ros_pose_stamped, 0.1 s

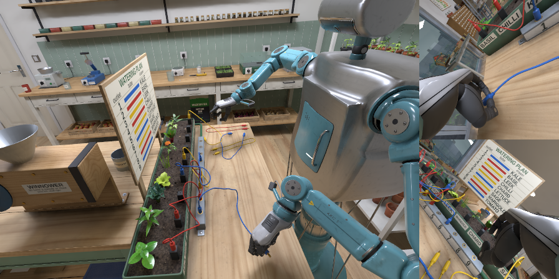R 445 -329 173, 43 14 -89, 85 26 45, 12, tips 18 28 106, 17 66 108, 6 43 74. L 345 280 43, -4 9 -99, -86 -51 -1, 1, tips 18 -35 105, 19 -58 108, 6 -45 62. Base. Camera 474 597 652, 1 -84 -54, -100 3 -7
right_pose: {position: {x: 0.4448, y: -0.3292, z: 0.1726}, orientation: {x: 0.577, y: 0.783, z: 0.187, w: 0.136}}
right_gripper: {position: 0.0117}
right_thumb: {thumb_x: 0.0176, thumb_y: 0.0278, thumb_z: 0.1065}
right_index: {index_x: 0.0173, index_y: 0.0656, index_z: 0.1083}
right_middle: {middle_x: 0.0065, middle_y: 0.0435, middle_z: 0.0743}
left_pose: {position: {x: 0.3453, y: 0.2796, z: 0.0432}, orientation: {x: -0.868, y: 0.493, z: 0.042, w: 0.030}}
left_gripper: {position: 0.0007}
left_thumb: {thumb_x: 0.0176, thumb_y: -0.0355, thumb_z: 0.1052}
left_index: {index_x: 0.0187, index_y: -0.0577, index_z: 0.1076}
left_middle: {middle_x: 0.0064, middle_y: -0.0446, middle_z: 0.0619}
base: {forward: 0.0000, left: 0.0000, turn_left: 0.000}

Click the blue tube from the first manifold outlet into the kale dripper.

right_pose: {position: {x: 0.4450, y: -0.3294, z: 0.1726}, orientation: {x: 0.577, y: 0.783, z: 0.187, w: 0.136}}
right_thumb: {thumb_x: 0.0176, thumb_y: 0.0276, thumb_z: 0.1065}
right_index: {index_x: 0.0171, index_y: 0.0657, index_z: 0.1082}
right_middle: {middle_x: 0.0057, middle_y: 0.0435, middle_z: 0.0746}
left_pose: {position: {x: 0.3661, y: 0.2637, z: 0.0832}, orientation: {x: -0.918, y: 0.395, z: -0.032, w: 0.004}}
left_gripper: {position: 0.0000}
left_thumb: {thumb_x: 0.0188, thumb_y: -0.0446, thumb_z: 0.1010}
left_index: {index_x: 0.0209, index_y: -0.0466, index_z: 0.1005}
left_middle: {middle_x: 0.0064, middle_y: -0.0448, middle_z: 0.0614}
